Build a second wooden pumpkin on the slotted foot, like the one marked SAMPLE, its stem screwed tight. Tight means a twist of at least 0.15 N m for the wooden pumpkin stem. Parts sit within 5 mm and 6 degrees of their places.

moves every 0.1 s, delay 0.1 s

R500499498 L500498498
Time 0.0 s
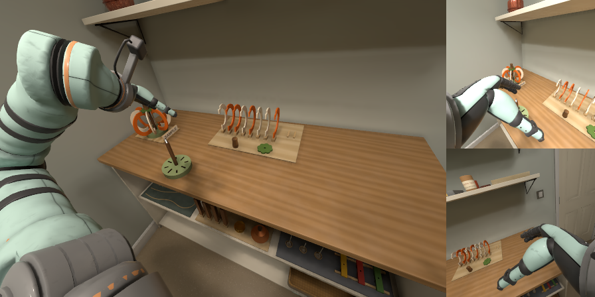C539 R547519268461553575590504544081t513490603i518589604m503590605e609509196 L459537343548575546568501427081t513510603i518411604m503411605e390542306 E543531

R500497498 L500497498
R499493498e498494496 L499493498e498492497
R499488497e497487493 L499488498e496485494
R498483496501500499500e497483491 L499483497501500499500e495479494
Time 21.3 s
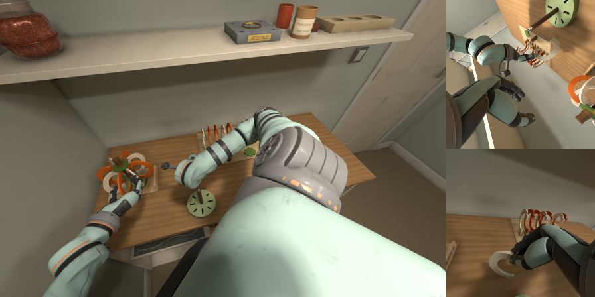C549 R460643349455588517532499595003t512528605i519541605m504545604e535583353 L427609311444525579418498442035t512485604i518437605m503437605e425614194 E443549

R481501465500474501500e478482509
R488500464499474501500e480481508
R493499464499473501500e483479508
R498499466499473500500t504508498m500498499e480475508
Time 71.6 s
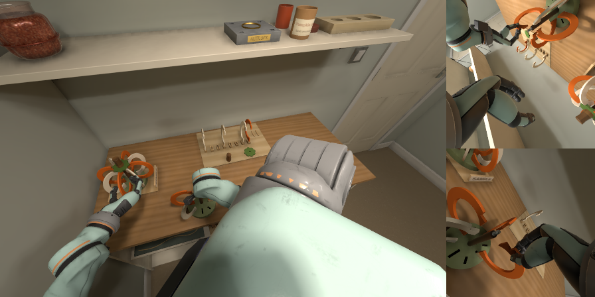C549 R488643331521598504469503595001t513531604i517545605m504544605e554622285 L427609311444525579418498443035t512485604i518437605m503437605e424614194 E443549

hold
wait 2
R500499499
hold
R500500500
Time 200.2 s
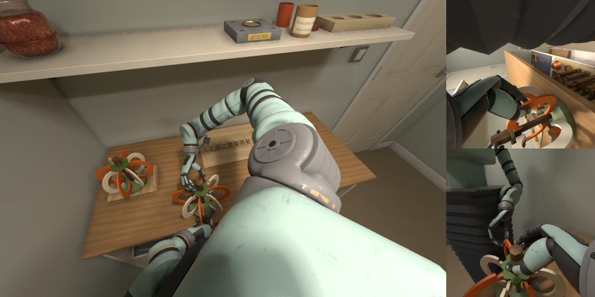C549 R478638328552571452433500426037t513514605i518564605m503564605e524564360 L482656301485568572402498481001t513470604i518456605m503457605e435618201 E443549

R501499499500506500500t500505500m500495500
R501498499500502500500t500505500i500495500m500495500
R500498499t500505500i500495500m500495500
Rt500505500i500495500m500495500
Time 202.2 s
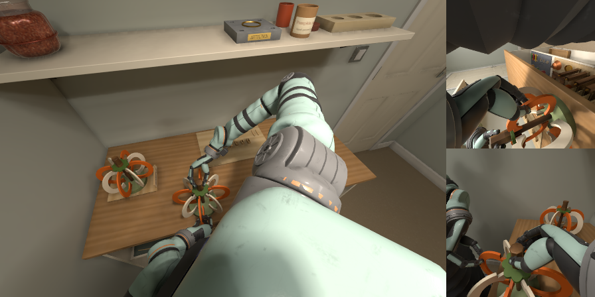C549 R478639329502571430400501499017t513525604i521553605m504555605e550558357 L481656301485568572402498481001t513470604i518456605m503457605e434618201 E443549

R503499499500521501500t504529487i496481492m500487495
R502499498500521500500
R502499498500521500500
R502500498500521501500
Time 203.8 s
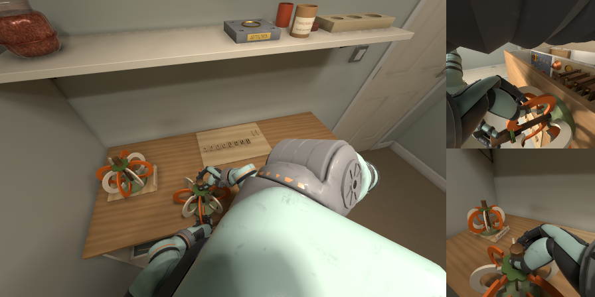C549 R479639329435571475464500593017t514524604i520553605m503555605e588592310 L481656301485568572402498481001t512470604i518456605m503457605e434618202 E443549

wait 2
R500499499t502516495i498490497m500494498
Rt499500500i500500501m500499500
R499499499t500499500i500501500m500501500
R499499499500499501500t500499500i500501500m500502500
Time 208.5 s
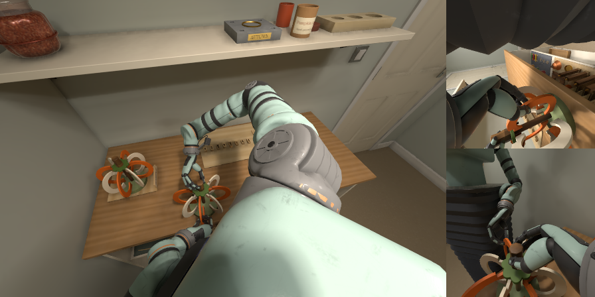C549 R478639328551571451430501429016t513524604i524551605m504554605e527565360 L482656301485568572402498481001t513470604i518456605m503457605e435618201 E443549

R503499500500521500500
R503499500499521500500t505529487i493481491
R503499500499522501500
R503499500500521501500
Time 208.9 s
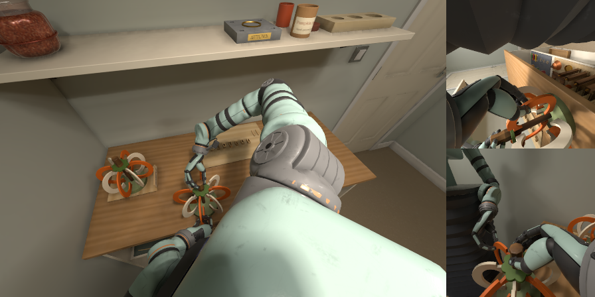C549 R478639328533571437411501454017t513524604i523551605m504555605e539564359 L481656301485568572402498481001t513470604i518456605m503457605e434618201 E443549

R503500500500518500500
R502501500500514500500
R501500500500508500500
hold
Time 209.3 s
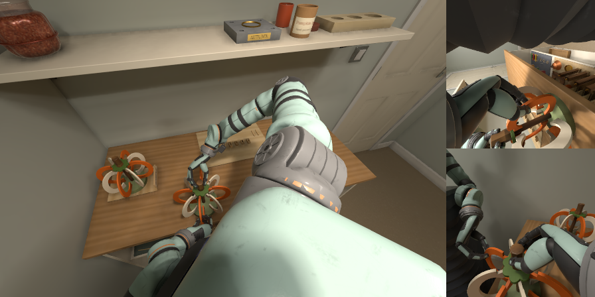C549 R478639329514571431402500479017t512524604i517552605m504554605e547561358 L481656301485568572402498481001t512470604i518456605m503457605e434618201 E443549

hold
Rt505523492i500485494m500491496
Rt502508498i500495498m500497499
Rt500499500i500501500m500501500
Rt500499500i499501500m500501500
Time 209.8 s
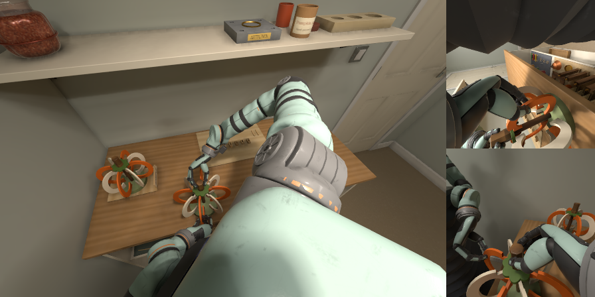C549 R478639329513571430402500481019t513523604i518553605m504555605e548561357 L481656301485568572402498481001t512470604i518456605m503457605e434618201 E443549

R500500500496500499500t499498500i499501500m500502500
R500501501490499498500t499498500i499501500m500502500
R500502501485497496500t500495500i500506500m500506500
R499503501481497496500t500492500i500511499m500509500
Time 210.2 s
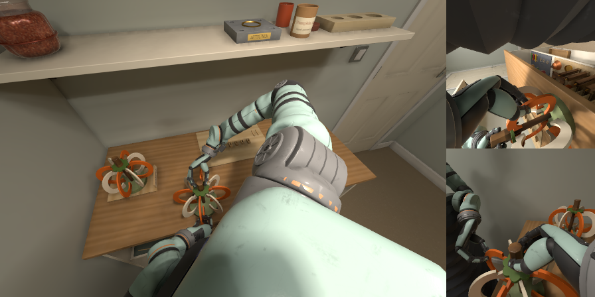C549 R478640329515563424402500480024t512520604i517556606m504558605e546564357 L481656301485568572402498481001t512470604i518456605m503457605e434618201 E443549

R499504501481497496500t500494500i501511499m500507500
R499503500484497496500t500496500i501506500
R500502499489498497500i501501500
R500501499493499498500
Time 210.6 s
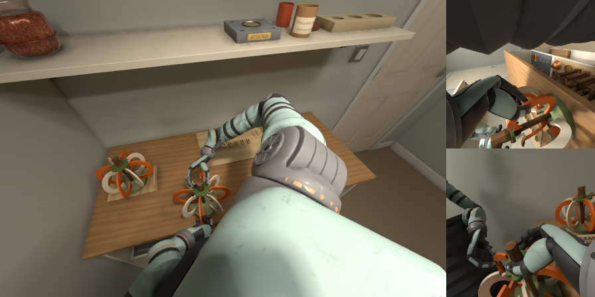C549 R478641329522539411403500476039t512514604i518566605m504565605e539574356 L481656301485568572402498481001t513470604i518456605m503457605e434618201 E443549

R500499499496500499500i500499500
hold
hold
R501498497t500503500i500498500m500497500
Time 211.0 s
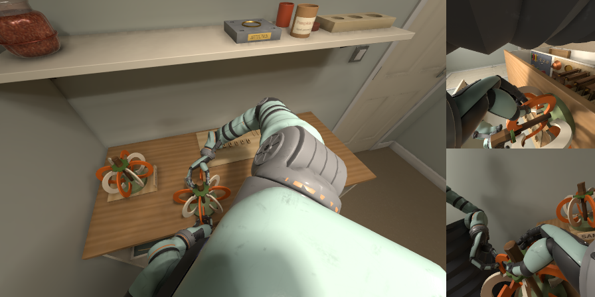C549 R478641330523534409403500476039t512513604i518565605m504565605e536576356 L481656301485568572402498481001t512470604i518456605m503457605e434618201 E443549

Rt500505500i500495500m500495500
Rm500495500
Rt500504500i500496500m500495500
Rt500503500i500496500m500495500
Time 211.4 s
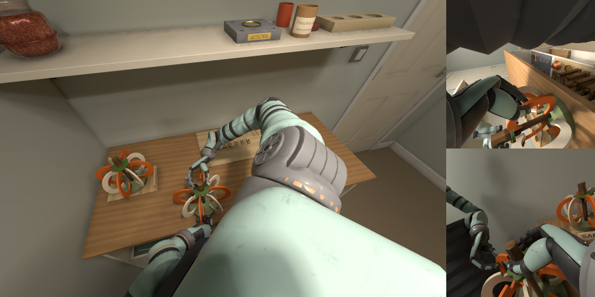C549 R478641329523534409403501476031t512517604i518561605m504561605e537576356 L481656301485568572402498481001t513470604i518456605m503457605e434618201 E443549

Rt500503500i500496500m500495500
Rt500503500i500496500m500495500
Rt500503500i500496500m500500499
Rt500504500i500496500m500501499
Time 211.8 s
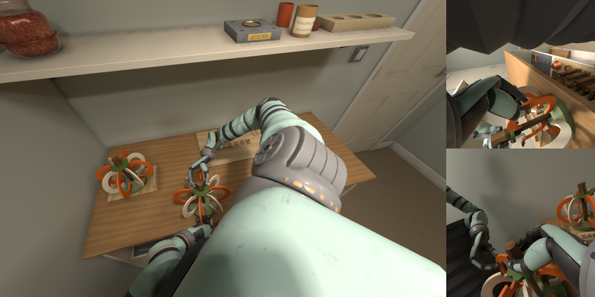C549 R478641329523534409403500476024t512520604i518556605m504557606e537576356 L481656301485568572402498481001t513470604i518456605m503457605e435618201 E443549

Rt500499500i500500501m500498499 Lt503484494m501510495
R501499498t501510497i500494498m500493498
R500500498t502522493i499486495m500489497
Rt503530488i499480492m500487496
hold
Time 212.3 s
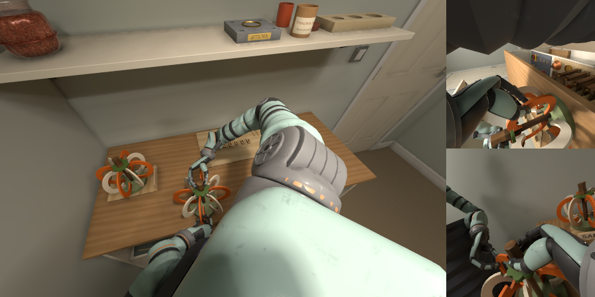C549 R478641329523534409403500476020t513523604i518554605m503556605e536577356 L481656301485568572402498481001t513470604i518456605m501457605e434618201 E443549

R501500499500502500500t503530488
R501500499500504500500m501488496
R502499499501506500500
R502499499501507500500
R502500499500507500500
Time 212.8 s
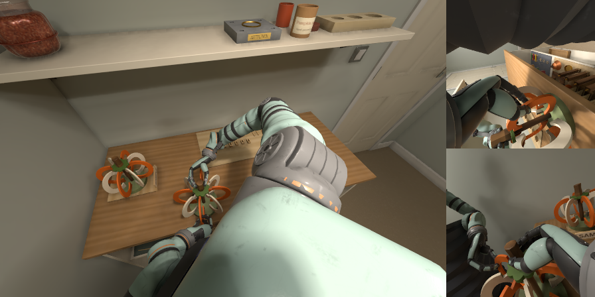C549 R478641329518535408402500481019t513523604i518554605m504556605e539576356 L481656301485568572402498481001t513470604i518456605m501457605e434618201 E443549

R502500499500508500500
R502499499500508500500
R502499499500508500500
R502500499500508500500
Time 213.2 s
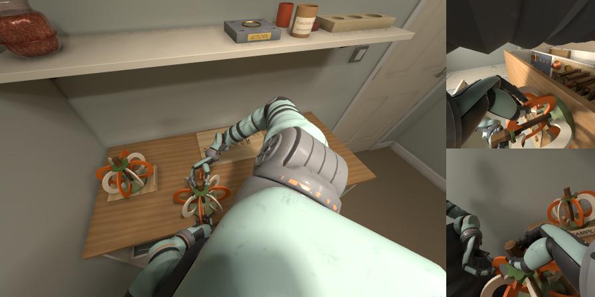C549 R479641329508534406400500492019t513523604i518554605m504557606e543575355 L481656301485568572402498481001t513470604i518456605m501457605e434618201 E443549

R502500499500508500500 Lt502484494i499505498
R502500499500508500500
R501499499500508500500
R502499499500508500500
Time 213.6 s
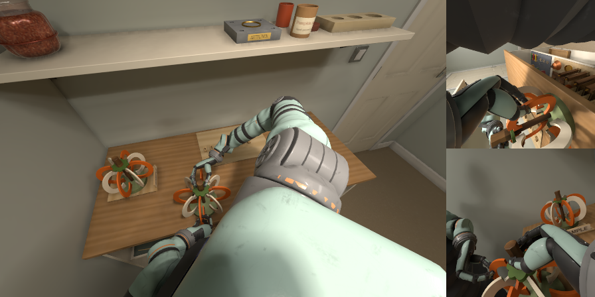C549 R479641329497534406400500503019t513524604i518555605m504557606e548574354 L481656301485568572402498481001t512470604i517456605m501457605e434618201 E443549

R502500499500508500500
R501500499500508500500t503528488i498480492m500486495
R501500498500508499500
R502500498500508500500
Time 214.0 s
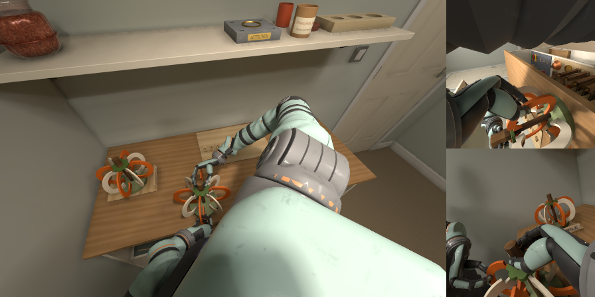C549 R479641330487534407401500514020t513524604i518555605m504557606e552573353 L481656301485568572402498481001t512470604i517456605m501457605e434618201 E443549

R502500499501508500500
R501500499500508499500
R501500499500508500500 Lt501484494
R502500498500509500500
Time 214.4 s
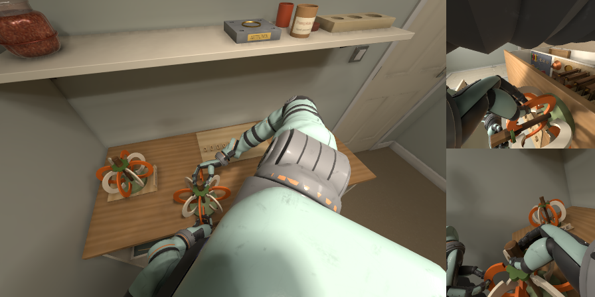C549 R479641330477534409403501525020t512524604i516555605m504557606e556572352 L481656301485568572402498481001t512470604i517456605m501457605e434618201 E443549

R502500498500509500500
R502500498500508500500
R501500499500508499500
R501500498500508499500
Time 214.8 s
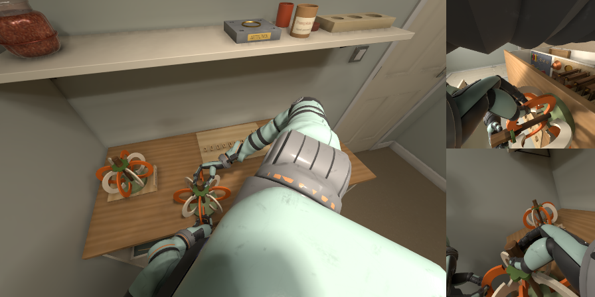C549 R479641329466534412407500537019t512524604i516555605m504557606e561572350 L481656301485568572402498481001t512470604i517456605m501457605e434618201 E443549

R501500498501508500500
R501500498501508500500
R501500498500508500500
R501500499500507500500
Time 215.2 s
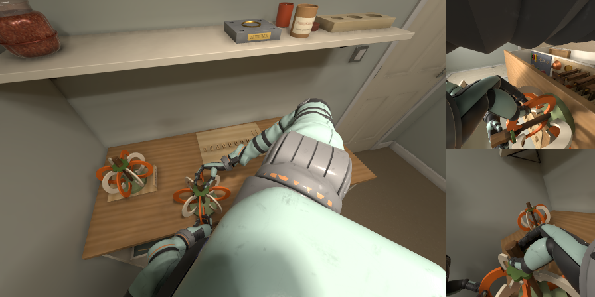C549 R479641329456535417412500547019t512524604i516555605m504557606e564572348 L481656301485568572402498481001t512470604i517456604m501457605e434618201 E443549

R501501499500506500500
hold
Rm499486493
R500500499
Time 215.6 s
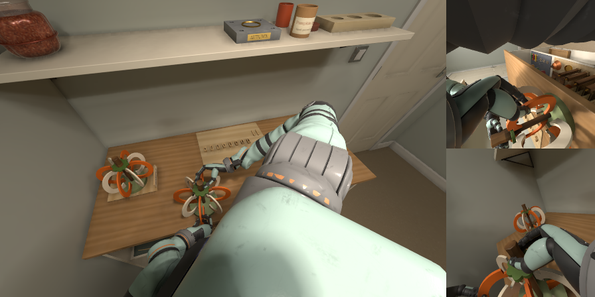C549 R479641329450534420415500553019t512524604i516555605m504557606e567573346 L481656301485568572402498481001t512470604i517456604m501457605e434618201 E443549

hold
hold
R500501499500503499500
R501501499500505499500
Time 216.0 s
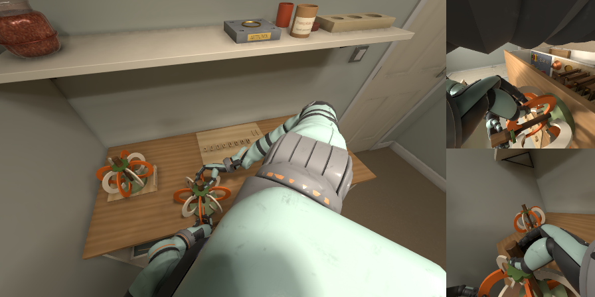C549 R479641329450534420415500553019t512524604i516555605m503557606e567573346 L481656301485568572402498481001t512470604i517456604m501457605e434618201 E443549

R501501499500506500500
R500500498500507500500
R501500498500507500500
R501501499500508500500
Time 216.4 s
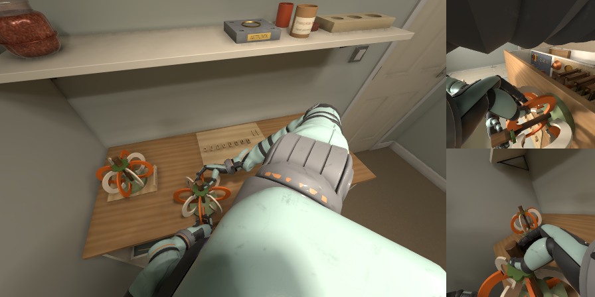C549 R479641329444534424419500559019t512524604i516555605m502556606e570574344 L481656301485568572402498481001t512470604i517456604m501457605e434618201 E443549

R501501498500508499500t503527488
R501500498500508499500
R501501499500508500500
R501501499500507500500
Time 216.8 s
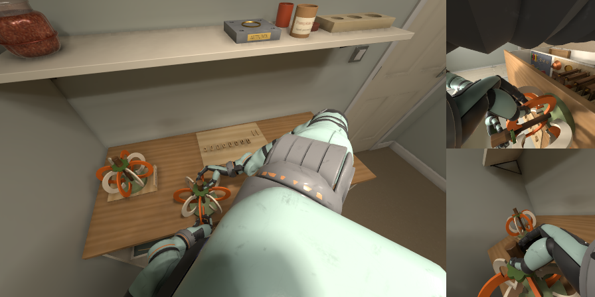C549 R480641329437534431426500567019t511524603i516555605m502556606e574576340 L481656301485568572402498481001t512470604i517456604m501457605e434618201 E443549

R501501499500507499500
R501501499500508499500e509507488
R501501499500507500500
R501501499500505500500
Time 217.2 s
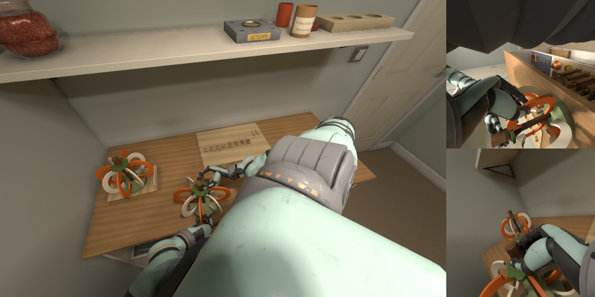C549 R480641329430534437433500574019t511524603i516555605m502556605e578578335 L481656301485568572402498481001t512470604i517456604m501457605e434618201 E443549

hold
hold
hold
R499500498t501514496i501489497m501494498
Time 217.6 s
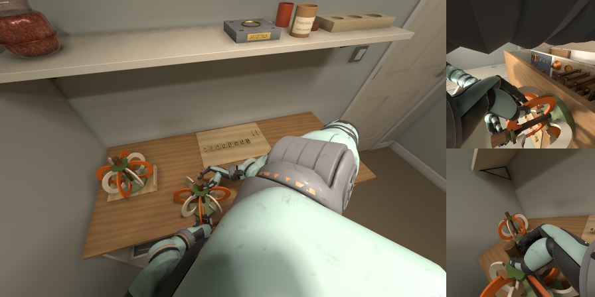C549 R480641329428534440436500577019t512524603i516554605m502556605e580579333 L481656301485568572402498481001t512470604i517456604m501457605e434618201 E443549

R499499498500501500500t499500500i500500501m500500501
Rt500499500i500501500m500501500
R499499498500500500500t500499500i499501500m500501500 Lt500484495
R498500499501495500500t500498500i499502499m500502499
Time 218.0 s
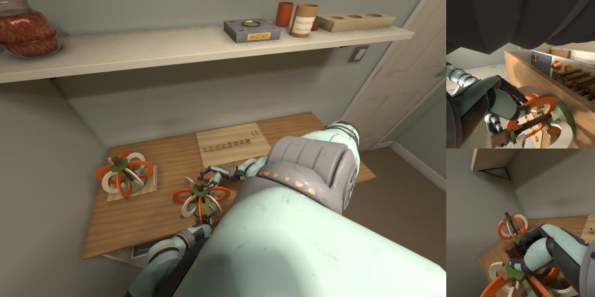C549 R480641329427534440437500577023t512522604i516556606m502557606e580579332 L481656301485568572402498481001t512470604i517456604m501457605e434618201 E443549

R497500500501489500500t500498500i499502500m500502500
R496499500500482500500t500492500i501509499m500508499
R495499501500475500500t501492501i502508500m501507500
R495498502500470500500t501494501i502506500m501505500
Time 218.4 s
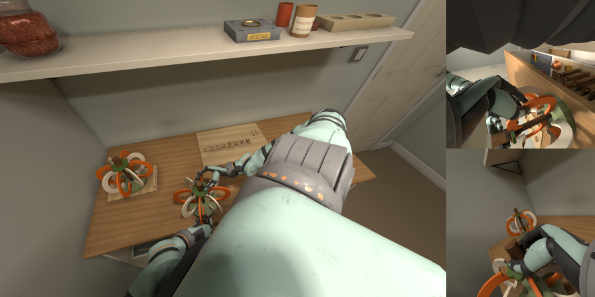C549 R479641329441534427422499562032t512518604i515561605m502562605e573575341 L481656301484568572402498481001t511470605i517456604m501457605e434618201 E443549

R495498502500466499500
R496498502500466499500i501500500
R496498501501468499500
R496498499501473499500
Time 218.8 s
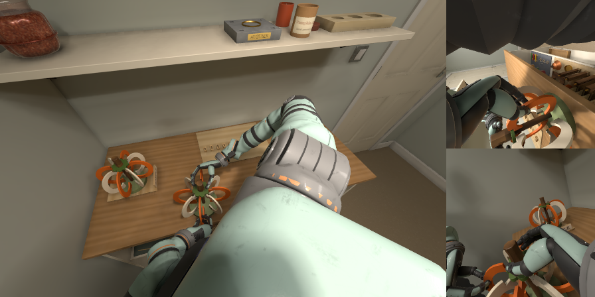C549 R479641329482534408402499518039t513513604i517565605m503565605e555572352 L481656301484568572402498481001t511470605i517456604m501457605e434618201 E443549

R496498498500479499500
R497498498500485499500
R499498499501490500500
R500499499501495500500
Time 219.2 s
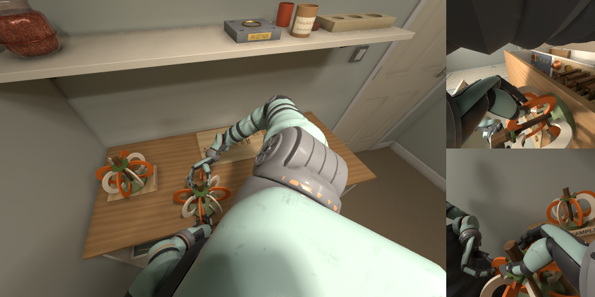C549 R478641329510534407401500490039t513513605i518565605m503565605e543574355 L481656301484568572402498481001t511470605i517456604m501457605e435618201 E443549

R500498499500498500500
R500498498
hold
Rt500503500i500497500m500497500
R500498497500498500500t500505500i500495500m500495500 Lt502484494
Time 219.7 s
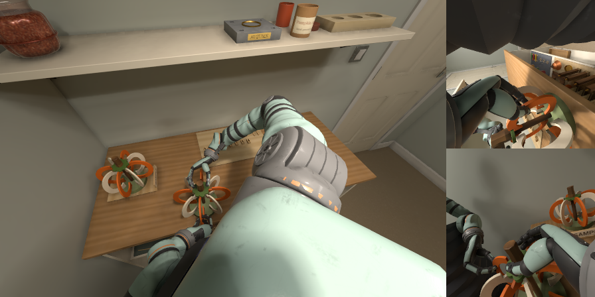C549 R478641329513534407401500487039t513513605i518565605m503565605e540575356 L481656301485568572402498481001t511470605i517456604m501457605e434618201 E443549

R500497496500496500500t500505500i500495500m500495500
Rt500505500i500495500m500495500
Rt500504500i500495500m500495500
Rt500504500i500495500m500495500
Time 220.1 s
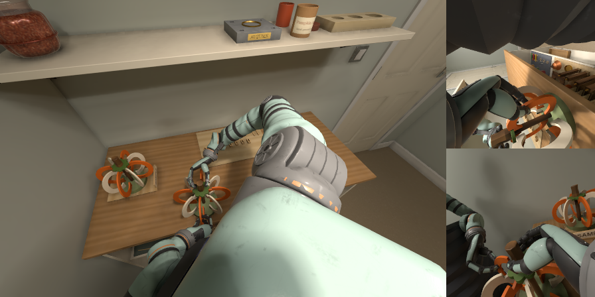C549 R478641329516534407401500483029t513518605i518560605m503560605e539575356 L481656301485568572402498481001t511470605i517456604m501457605e434618201 E443549

Rt500504500i500495500m500495500
Rt500505500i500495500m500500499
Rt500501500i500499500m500499500
Rt501512497i500493498m500495498
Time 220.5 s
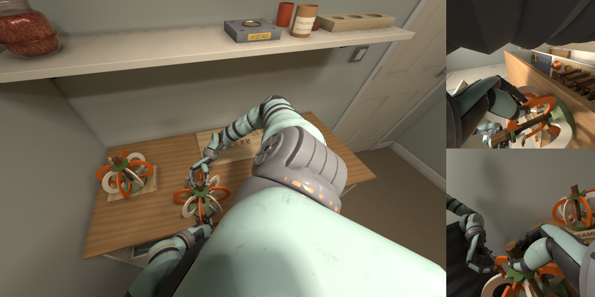C549 R478641329516534407401500483023t513520605i518555606m503557606e539575356 L481656301485568572402498481001t511470605i517456604m501457605e434618201 E443549

Rt502524491i499485494m500490497
R500500499t503532486i499480491m501488495
R500500499
R500500499i499480492m501487496
Rm500488496
R501500499500501500500i500480492
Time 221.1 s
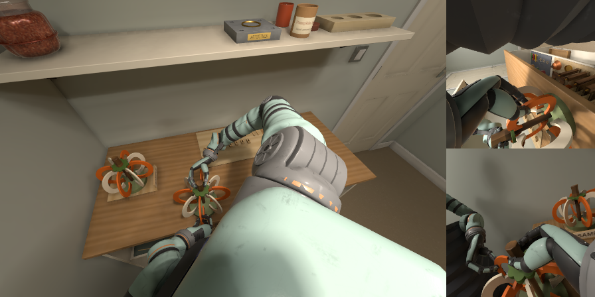C549 R478641329516534407401500483019t513523604i517554605m504556605e539575356 L481656301484568572402498481001t511470605i517456604m501457605e434618201 E443549

R501501499500503500500
R501501500501506500500
R502500500501507499500
R502500499500507499500
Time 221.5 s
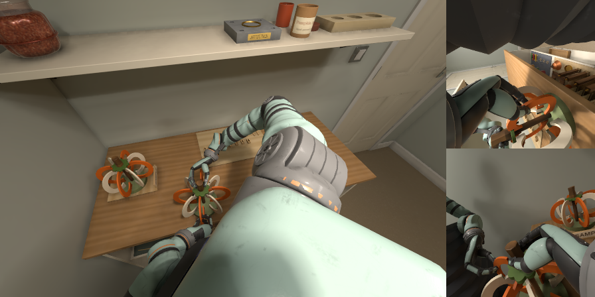C549 R478641329511534407401499488019t513523604i515553605m504556605e541575356 L481656301485568572402498481001t511470605i517456604m501457605e434618201 E443549

R501501499500508500500
R501501499500508500500
R502501499500508499500
R502501499500508499500
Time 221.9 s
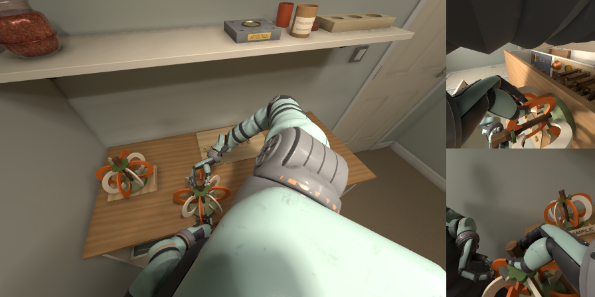C549 R478641329501534406400499499019t513523604i516554605m504556606e545574355 L481656301485568572402498481001t511470605i517456604m501457605e434618201 E443549

R502501499501508500500
R502501499501508500500
R502501499500508499500
R502501499500508499500
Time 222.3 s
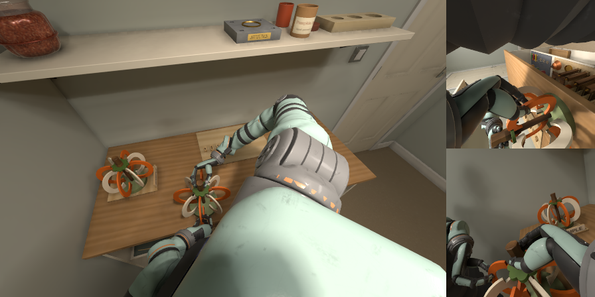C549 R479641329490534407401499510019t513523604i516554605m504556606e550573354 L481656301485568572402498481001t511470605i517456604m501457605e434618201 E443549

R502501499500508500500
R502501499500508500500
R502501499500508499500
R502501499500508499500
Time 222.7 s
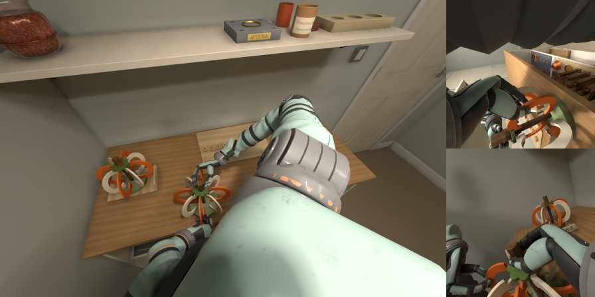C549 R479641329480534408402499521019t513524604i516554605m504556606e554572353 L481656301485568572402498481001t511470605i517456604m501457605e434618201 E443549

R502501499501508500500t502529487i501479491m500487494
R502501499501508500500
R501501499500507499500
R501501499500506499500
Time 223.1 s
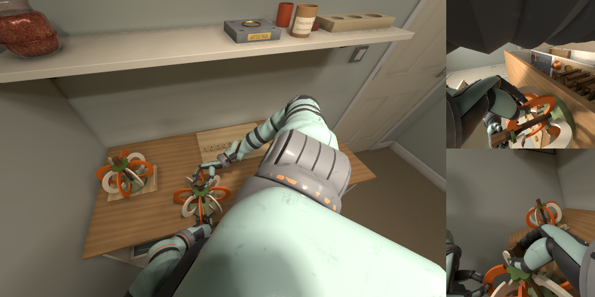C549 R479641329470534411405499532019t512524604i516554605m503556606e558572351 L481656301485568572402498481001t511470605i517456604m501457605e434618201 E443549

R502501499500506500500
hold
hold
hold
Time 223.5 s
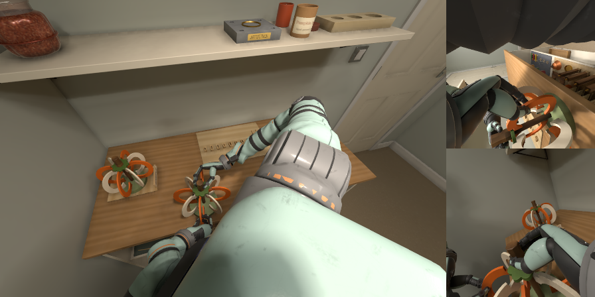C549 R479641329464534413408499538019t512524604i515554605m503557606e560572350 L481656301485568572402498481001t511470605i517456604m501457605e434618201 E443549

R501501499500502499500
R501501499500504499500
R501501499500505500500
R501501499501505500500
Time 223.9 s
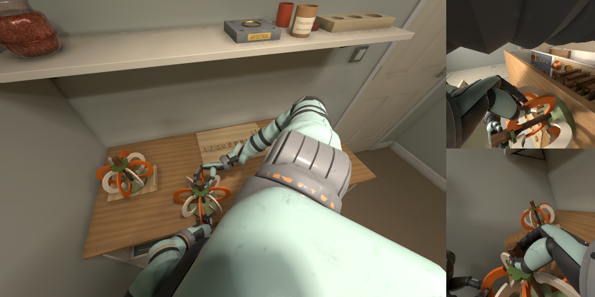C549 R479641329461534414409500541019t512524604i515554605m503557606e561572350 L481656301485568572402498481001t511470605i517456604m501457605e434618201 E443549

R501501499501506499500
R501501499500506499500
R501501499500506500500
R501501499500506500500
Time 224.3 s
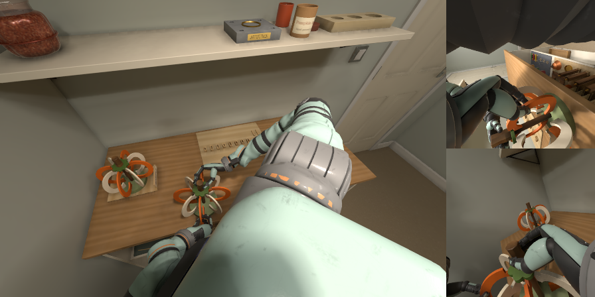C549 R479641329455534417412500548019t512524604i515554605m503557606e564572348 L481656301485568572402498481001t511470605i517456604m501457605e434618201 E443549

R501501499500506499500
R501501499500506499500
R501501499500506500500
R501501499500506500500
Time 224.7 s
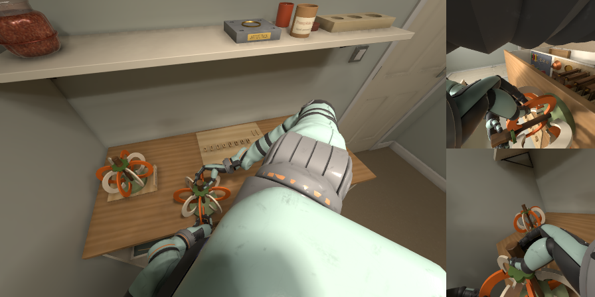C549 R479641329449534421416500555019t512524604i515554605m503557606e567572347 L481656301485568572402498481001t511470605i517456604m501457605e434618201 E443549

R501501499500506500500
R501501499501506500500
R501501499500505499500
R501501499500504499500
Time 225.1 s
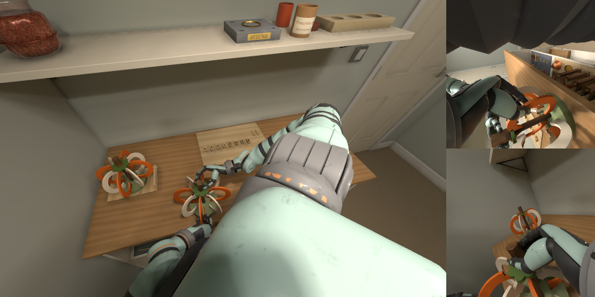C549 R479641329443534425420500561019t512524604i515554605m503557606e570573344 L481656301485568572402498481001t511470605i517456604m501457605e434618201 E443549

R501501500500503500500t503528489i501478491m501486494
hold
hold
Ri503477490m500486494
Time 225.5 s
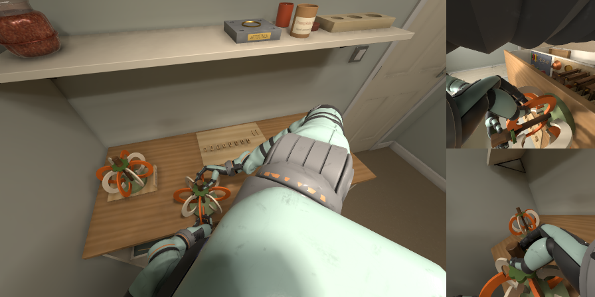C549 R479641329441534427422500562019t511524604i514554605m503556606e571574343 L481656301485568572402498481001t511470605i517456604m501457605e434618201 E443549

hold
R501502499501502499500
R501501499501504499500i501479491
R501501499500505500500
R501501499500505500500
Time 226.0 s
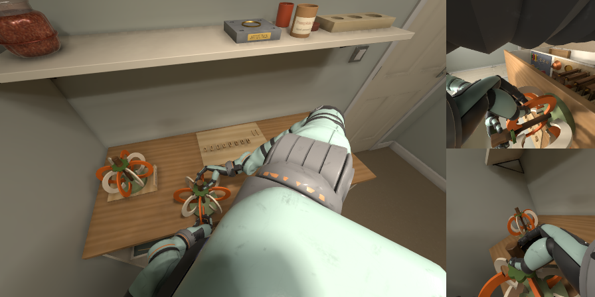C549 R479641329440535428423500564019t512524604i517554605m503557606e572574342 L481656301485568572402498481001t511470605i517456604m501457605e434618201 E443549

R501500499500506500500i497482492
R500499498500506500500
R500499498500506500500
R500500498500506500500
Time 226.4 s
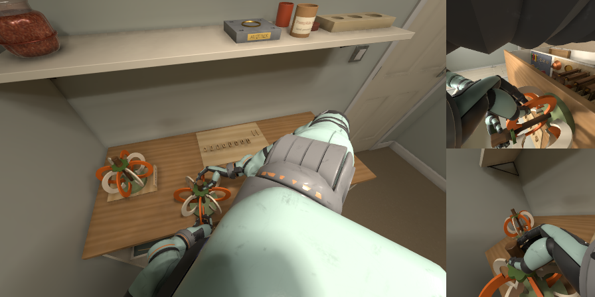C549 R479641329434534433429500570019t513523604i520553605m502557606e574576339 L481656301485568572402498481001t511471605i517457604m501457605e434618201 E443549

R500500498501506500500
R500500499501506501500
R500500499500506500500
R500500499500505500500
